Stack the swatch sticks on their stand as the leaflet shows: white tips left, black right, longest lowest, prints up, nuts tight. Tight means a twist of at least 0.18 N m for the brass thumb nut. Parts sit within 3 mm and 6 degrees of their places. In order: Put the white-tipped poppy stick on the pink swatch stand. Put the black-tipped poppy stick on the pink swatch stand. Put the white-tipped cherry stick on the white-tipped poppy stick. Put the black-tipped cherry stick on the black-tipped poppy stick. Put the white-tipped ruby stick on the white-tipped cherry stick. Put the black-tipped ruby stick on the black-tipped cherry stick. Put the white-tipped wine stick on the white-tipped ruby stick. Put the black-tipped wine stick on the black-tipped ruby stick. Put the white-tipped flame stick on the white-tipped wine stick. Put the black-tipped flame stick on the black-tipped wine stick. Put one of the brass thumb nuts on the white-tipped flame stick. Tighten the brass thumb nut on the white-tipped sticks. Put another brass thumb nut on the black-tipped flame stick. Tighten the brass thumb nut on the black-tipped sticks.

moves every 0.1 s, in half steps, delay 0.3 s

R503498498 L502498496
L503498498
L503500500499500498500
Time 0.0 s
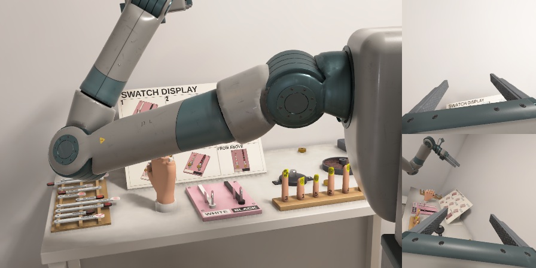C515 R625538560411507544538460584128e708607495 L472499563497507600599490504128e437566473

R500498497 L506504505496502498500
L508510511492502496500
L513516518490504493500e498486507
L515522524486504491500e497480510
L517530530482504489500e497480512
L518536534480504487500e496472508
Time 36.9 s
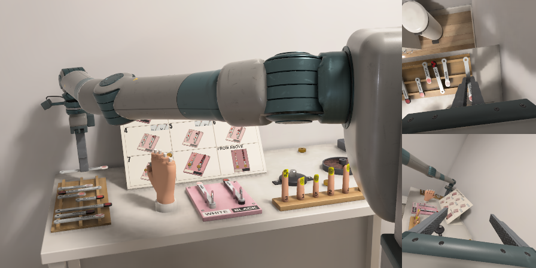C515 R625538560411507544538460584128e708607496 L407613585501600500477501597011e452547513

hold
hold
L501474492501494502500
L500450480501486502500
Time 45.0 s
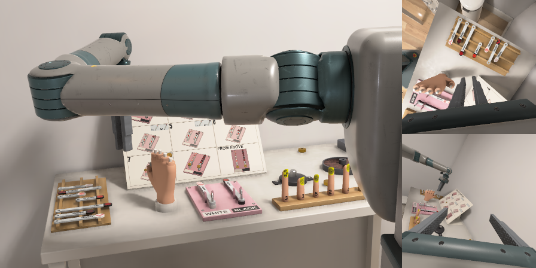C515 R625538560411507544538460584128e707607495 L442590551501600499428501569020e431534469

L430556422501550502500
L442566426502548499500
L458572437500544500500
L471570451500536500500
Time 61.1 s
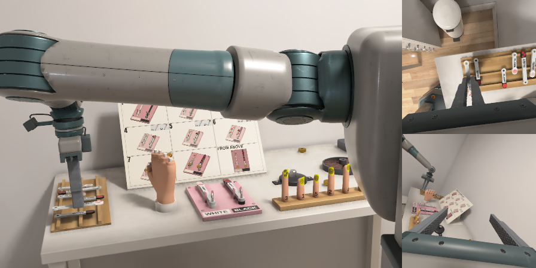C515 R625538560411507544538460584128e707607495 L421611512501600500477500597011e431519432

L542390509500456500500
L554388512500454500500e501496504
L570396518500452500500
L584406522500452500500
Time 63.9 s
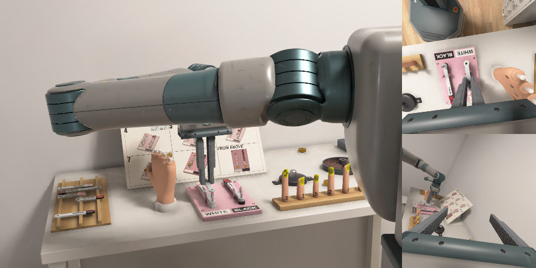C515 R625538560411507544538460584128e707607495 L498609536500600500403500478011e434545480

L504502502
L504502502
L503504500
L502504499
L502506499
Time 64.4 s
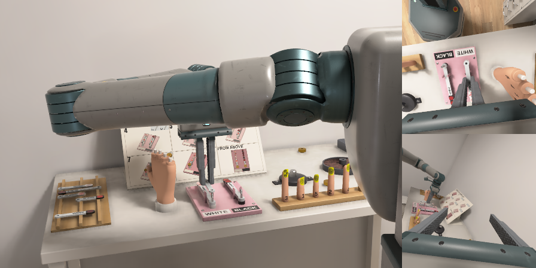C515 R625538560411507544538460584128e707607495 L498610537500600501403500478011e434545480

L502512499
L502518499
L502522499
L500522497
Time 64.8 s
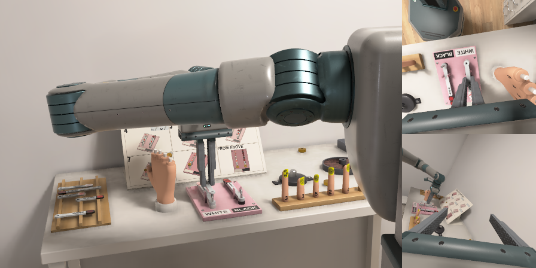C515 R625538560411507544538460584128e707607495 L498611537500600501403500478011e435546480

L500518497
L502514499
hold
hold
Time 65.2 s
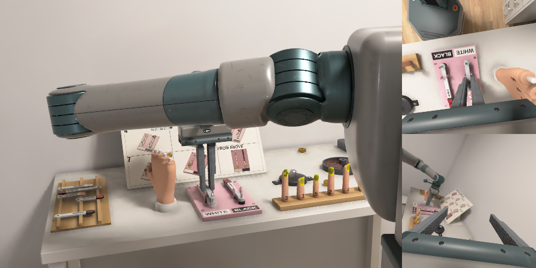C515 R625538560411507544538460584128e707607495 L498614537500600500402500478011e435547480

L503498498500498500500
hold
hold
L503498498500500500500
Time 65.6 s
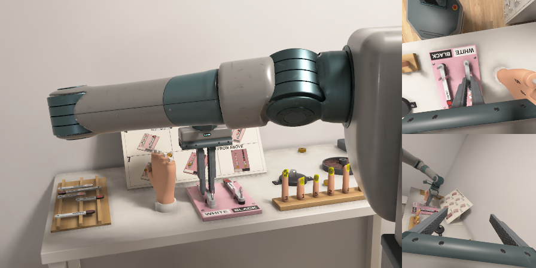C515 R625538560411507544538460584128e707607495 L498616537500600501402500478011e435547480

L503498498500500500510
L502498499500500500507
hold
hold
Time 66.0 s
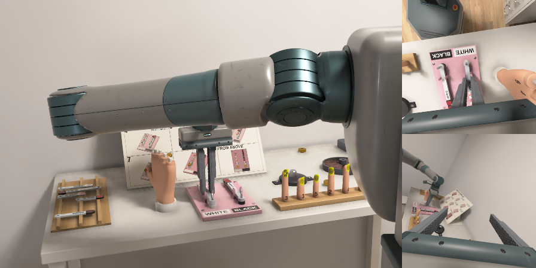C515 R625538560411507544538460584128e707607495 L498616537500600500403500477011e435547480

L500486497500498500500
L500466497500496500500
L494442505500488500500
L483422518500474500500
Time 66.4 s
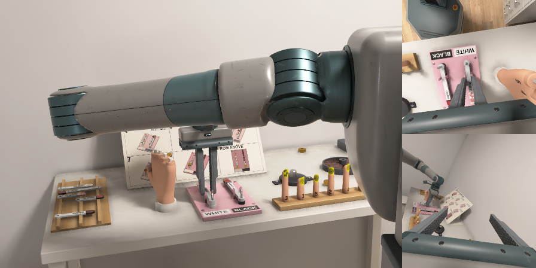C515 R625538560411507544538460584128e707607495 L498616537500600500403500477018e435547481

L465416531500464500500
L449418543500456500500
L434428549500454500500
L423438550500452500500
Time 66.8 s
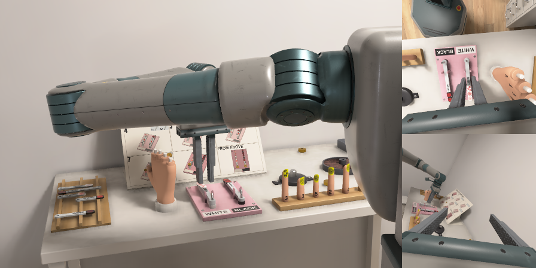C515 R625538560411507544538460584128e707607495 L496607539500600500405500468018e435545481

L415448550500452500500
L409456548501452502500
L403464544501454502500
L399470542501454502500
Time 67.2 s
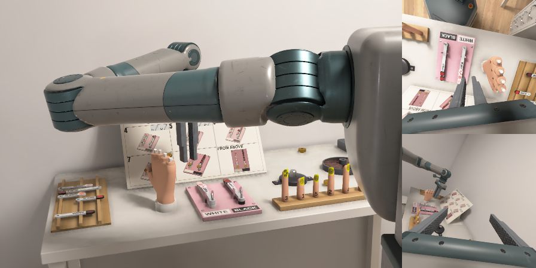C515 R625538560411507544538460584128e707607495 L485595547500600500417500444018e434542480

L396478537501452502500
L393484534501452502500
L391488531501452502500
L389494525501454502500
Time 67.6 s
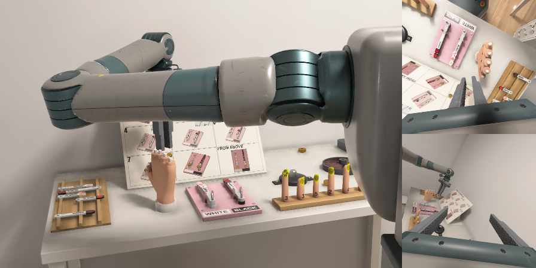C515 R625538560411507544538460584128e707607495 L468590555500600500435500424018e434540479

L388500521500454503500
L388508516500452503500
L388514511500452503500
L390522507501452502500
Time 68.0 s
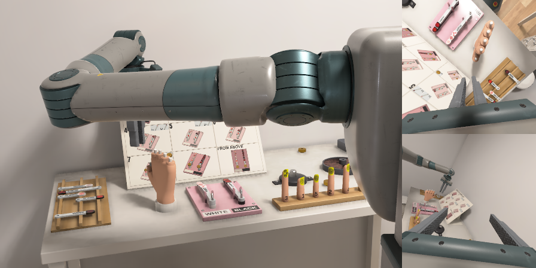C515 R625538560411507544538460584128e707607495 L450588560501600500459500409018e433540478

L391530501502454503500
L395538496502454503500
L401550491500454503500
L410564487500452503500
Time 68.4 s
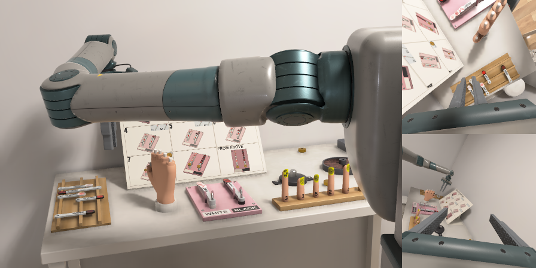C515 R625538560411507544538460584128e707607495 L431591562501600499486500401018e433540479

L428574486500456503500
L448574486501462502500
L467564489501472502500
L484550492501482502500
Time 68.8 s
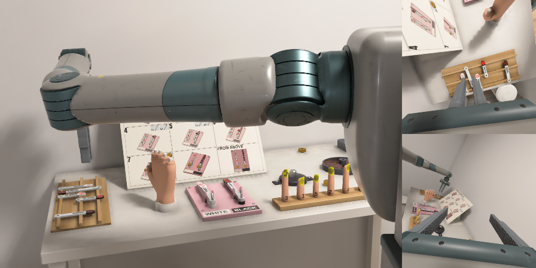C515 R625538560411507544538460584128e707607495 L414600560501600499513499401018e433541478

L494534495
L500518497501496502500
hold
hold
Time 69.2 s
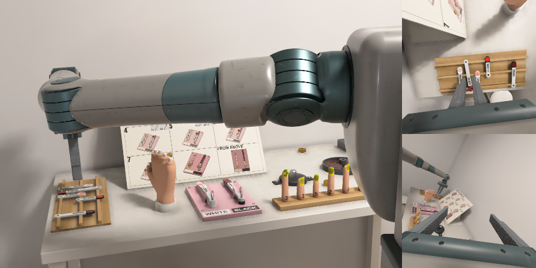C515 R625538560411507544538460584128e707607495 L409611559501600500528499404018e433543478

hold
L502508499
L502520499
L502526499e502502506
L502526499e502502506
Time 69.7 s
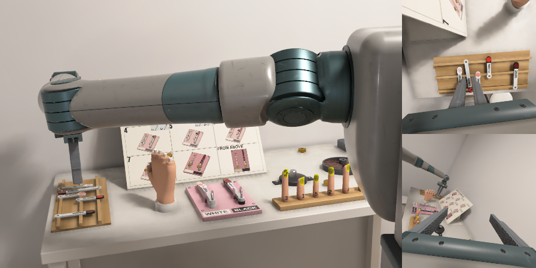C515 R625538560411507544538460584128e707607495 L409613559500600500530500404018e433543477

L500520500
L502516499
hold
L502504496
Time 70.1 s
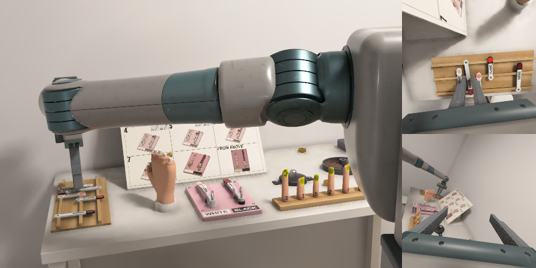C515 R625538560411507544538460584128e707608495 L409617559500600500530500404018e433543478

hold
L500498497
hold
L502498499500500500482
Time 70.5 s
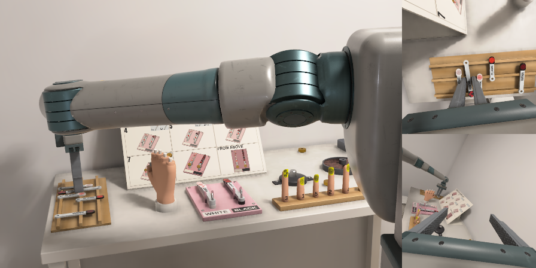C515 R625538560411507544538460584128e707608496 L409619559500600500529500404018e434544478

hold
hold
hold
L502494499
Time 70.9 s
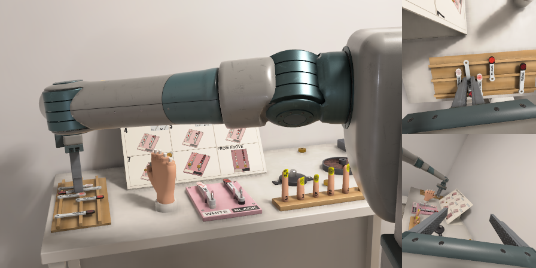C515 R625538560411507544538460584128e707608496 L409620559500600500529500404011e434544478

L502488499
L502480499
L500466497
L502456496
L502456496
L503464498
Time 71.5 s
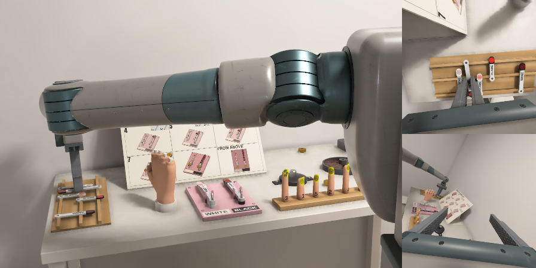C515 R625538560411507544538460584128e707608496 L409618559500600500530500404011e434544478

L502476499
hold
hold
hold
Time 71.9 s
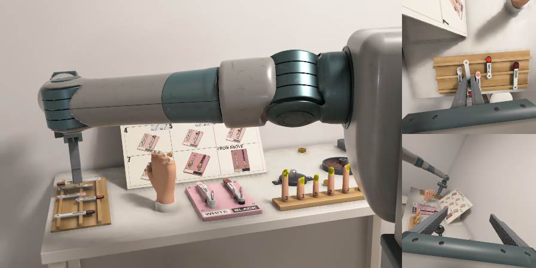C515 R625538560411507544538460584128e707608496 L409612559500600500530500404011e433542477

L510478500500508500500
L524460505500518500500
L550442510500530500500
L578438514500538500500
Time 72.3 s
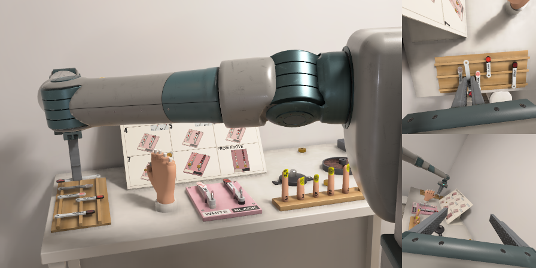C515 R625538560411507544538460584128e707608496 L409611559500600500529500404011e433542477

L601442515500544500500
L614450513500548500500
L622460507499550498500
L627466503499550498500
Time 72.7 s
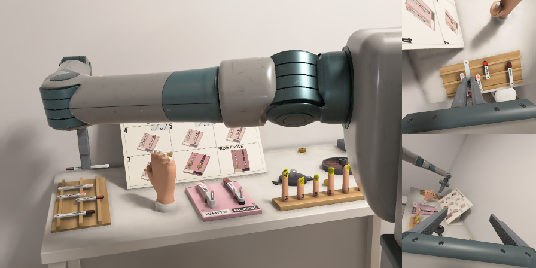C515 R625538560411507544538460584128e707608496 L417602561500600500512500401011e433541478

L630472498499550498500
L630476494500550497500
L630482488499552498500
L630486484499552498500
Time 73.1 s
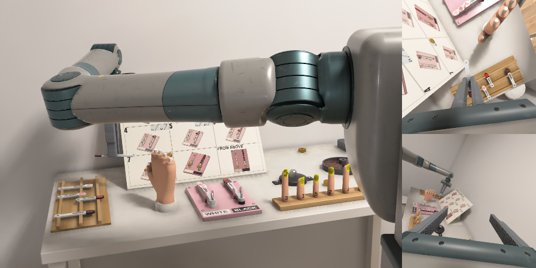C515 R625538560411507544538460584128e707608496 L437596563499600500484500401011e434541479

L630490481499550498500
L629494476499550498500
L629498472499550498500
L628502468499550498500e516518535
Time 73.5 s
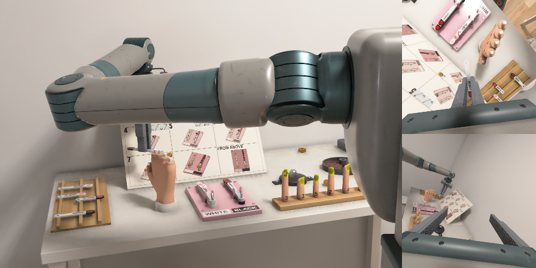C515 R625538560411507544538460584128e707608496 L459593562499600500455499411011e435542482

L626504462499550498500e517518537
L623510458499550498500e521520542
L623516454499550498500
L620522451499550498500
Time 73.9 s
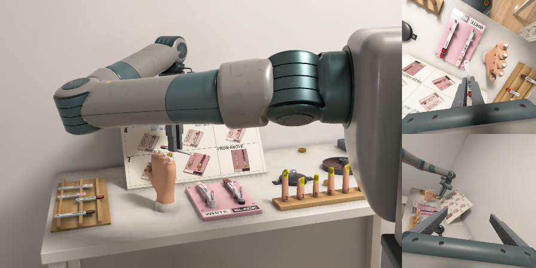C515 R625538560411507544538460584128e707607496 L480593558499600500431499427011e437545487

L615530447499550498500
L606538444499550498500
L586548449499544498500
L567552456499538498500
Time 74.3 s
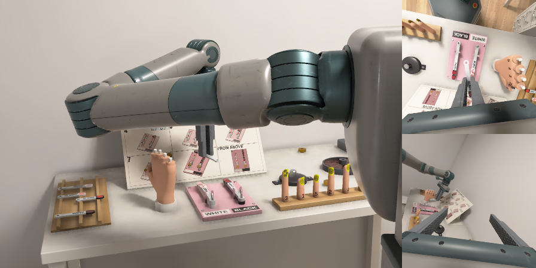C515 R625538560411507544538460584128e707607495 L500596551499600500413499450011e440549494

L543548471499526498500
L524540482
L510526490
hold
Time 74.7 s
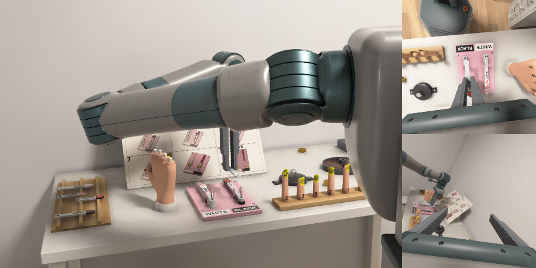C515 R625538560411507544538460584128e707607495 L515604543499600500404499473011e444555500

hold
hold
hold
L500502497
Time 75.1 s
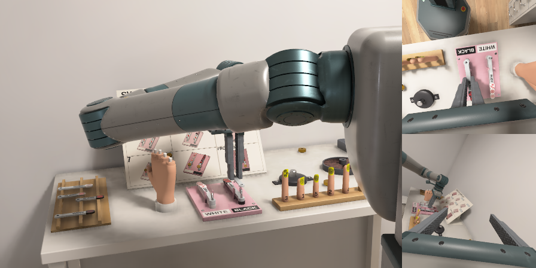C515 R625538560411507544538460584128e707607495 L516609542500600499403500477011e445558500

L499506496
L499508496
L500506497
L502506499
L502506499
L502512499
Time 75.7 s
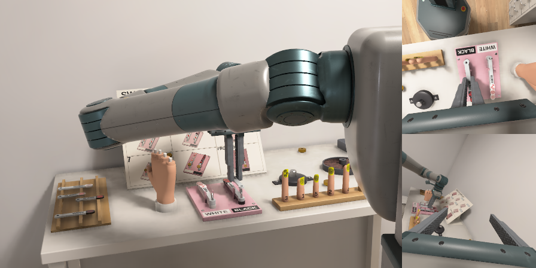C515 R625538560411507544538460584128e707607495 L516610542500600499403500477011e445558499

L500518497
L502524499
L500524497
L502518499
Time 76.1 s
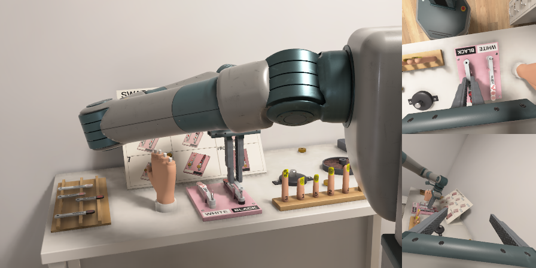C515 R625538560411507544538460584128e707607495 L516611542500600499403500477011e445559499

L502512499
hold
hold
hold
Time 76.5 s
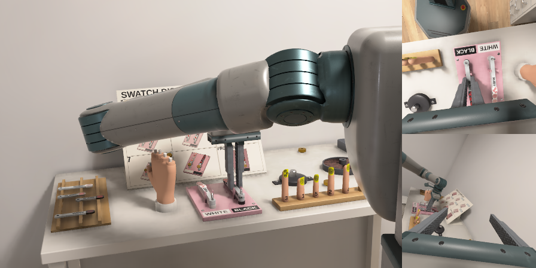C515 R625538560411507544538460584128e707607495 L516615542500600499403500477011e445560498

L502498499501500502510
L502498499501500502509
hold
L500498497
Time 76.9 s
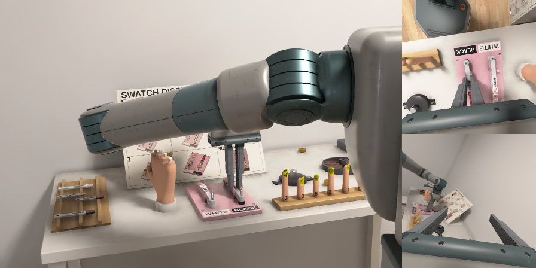C515 R625538560411507544538460584128e707607495 L516616542500600499403500477011e445560498

L500494497
L497478500500504500500
L490458507500508500500
L466446525500520500500
L438444544500530500500
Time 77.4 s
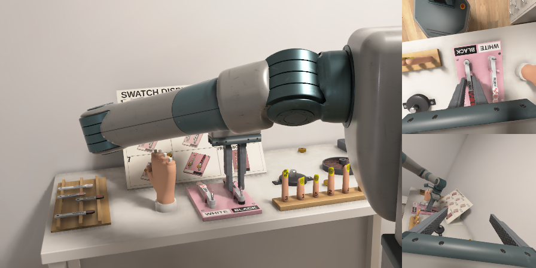C515 R625538560411507544538460584128e707607495 L516616542499600500403499477020e445561498

L413448554500540500500
L398450558502544499500
L392452555502546499500
L389454552500546500500
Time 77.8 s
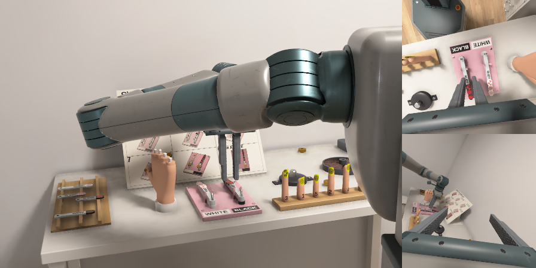C515 R625538560411507544538460584128e707607495 L512609545499600500401499487020e444556498

L387454549501546502500
L385458543501546502500
L383460540501548502500
L380460536501548502500
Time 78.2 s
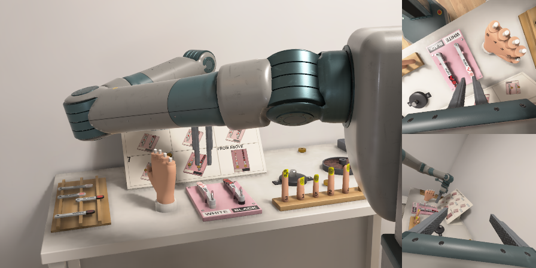C515 R625538560411507544538460584128e707607495 L494601555501600500401501513020e439550492

L379464532501548502500
L377468529501546502500
L375472526501546502500
L375474523501546502500
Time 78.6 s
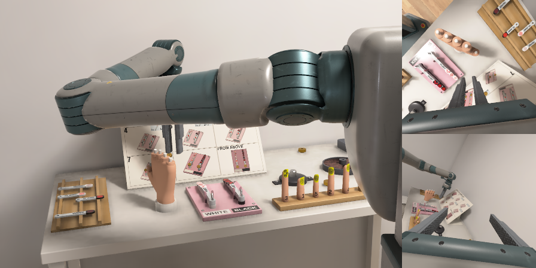C515 R625538560411507544538460584128e707607495 L474595562501600499408501539020e437545488

L371480518502546503500
L371488514502546503500
L372498508502548503500
L371508504501548502500
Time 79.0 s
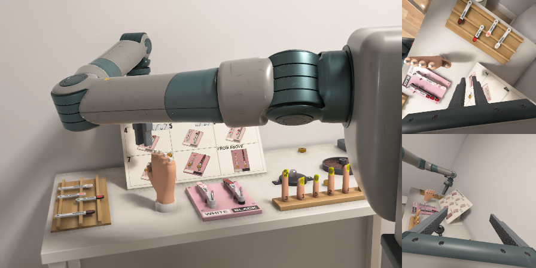C515 R625538560411507544538460584128e707607495 L453590567501600499422502562020e436543486

L374524498501548502500
L379540495500546503500
L393564490501546504500e502504506
L412582488501546504500
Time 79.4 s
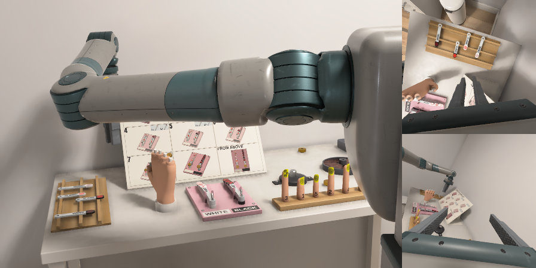C515 R625538560411507544538460584128e707607495 L431589569502600500442501581020e436542486

L434588489502542503500
L458584491502536503500
L480568493
L491548494500512503500
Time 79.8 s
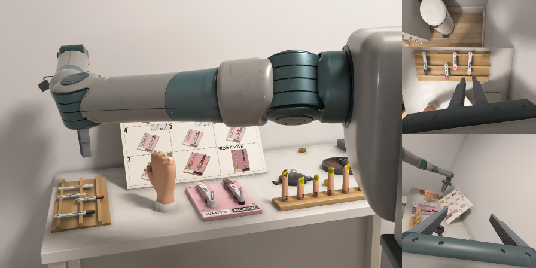C515 R625538560411507544538460584128e707607495 L412598567502600499465501594020e437543487

L498526497
hold
hold
hold
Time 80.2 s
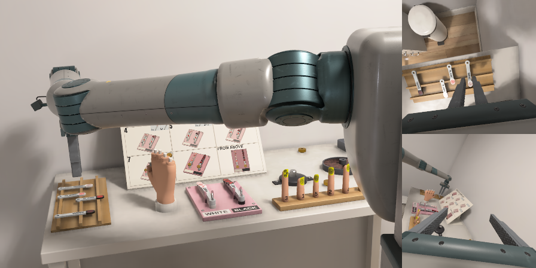C515 R625538560411507544538460584128e707607495 L407611566501600500481501598020e437546487

hold
L506508498
L510520500
L510524500502502499500
L507522500
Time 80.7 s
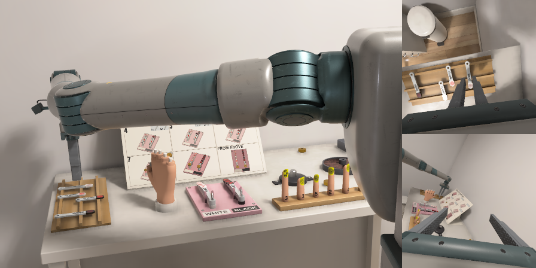C515 R625538560411507544538460584128e707607495 L406613566500600499481501598020e437546487

L503514498
L500508497
L502506499
L502506499
